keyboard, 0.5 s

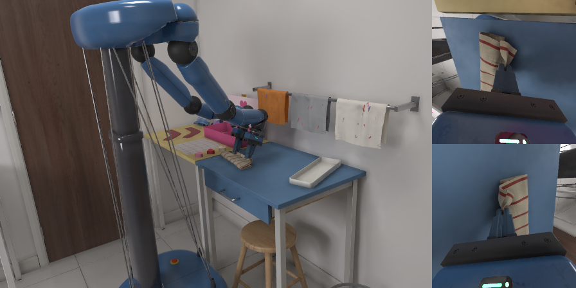R 126 605 1745, -35 91 -21, -83 -41 -39, 3. L 69 605 1864, -35 91 -21, 83 40 38, 3. Base. Camera 1431, -2 29 96, 100 7 0

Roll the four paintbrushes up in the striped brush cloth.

R> d9 f7 w6 k1 j1 L> d11 f6 w5 k1 j1
